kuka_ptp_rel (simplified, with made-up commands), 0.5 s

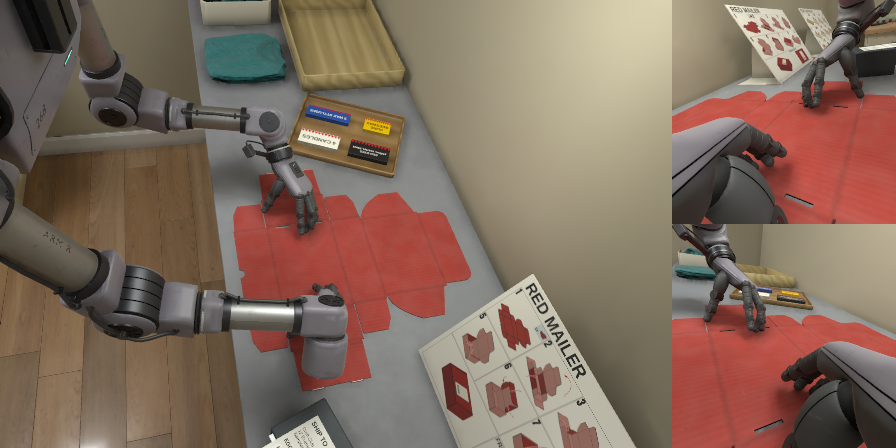R joints 18 -3 67 46 -83 -54, 458 -83 21, -34 31 -89, 54 84 9, 96, tips 12 -10 123, 26 105 124, 5 106 125, -16 109 121, -40 102 103. L joints -3 6 92 52 -69 -35, 406 158 20, -18 -42 -89, -83 55 -9, 96, tips 14 8 124, 26 -105 124, 5 -106 125, -16 -110 121, -40 -102 103. Torso joints 678. Base. Camera 386 -558 986, 12 59 -80, 99 -3 12

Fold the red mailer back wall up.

R: PTP_REL {A1 -6.23, A2 0.38, A3 8.35, A4 0.13, A5 -1.64, A6 1.35}
R: SET_thumb({thumb_x 3.5, thumb_y -2.6, thumb_z -0.4})
R: SET_ring({ring_x -0.1, ring_y -2.6, ring_z 0.0})
L: PTP_REL {A1 -5.34, A2 -0.23, A3 5.14, A4 -0.36, A5 0.60, A6 0.21}
L: SET_thumb({thumb_x 1.6, thumb_y 2.9, thumb_z -1.3})
L: SET_ring({ring_x 0.5, ring_y 3.2, ring_z 0.1})
